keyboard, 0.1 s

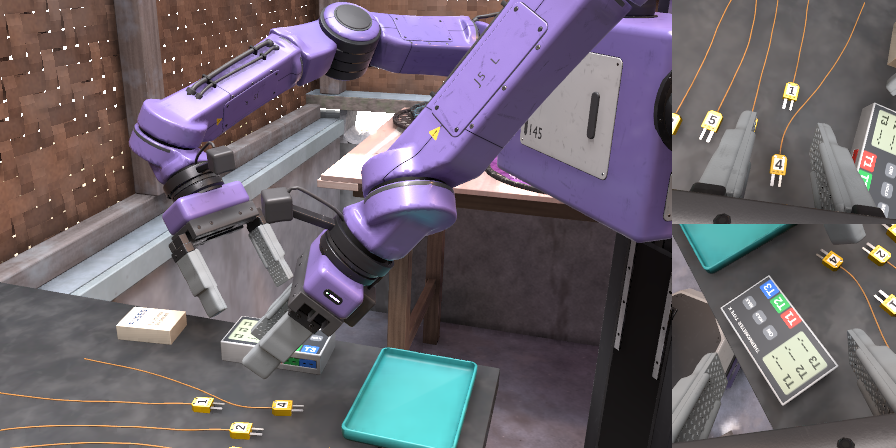R -103 360 730, 47 78 -41, -66 0 -75, 94. L -71 355 593, -64 77 5, 4 -4 100, 43. Camera 437, 0 36 93, 100 0 0

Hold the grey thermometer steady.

L> d1 f2 w1 l1
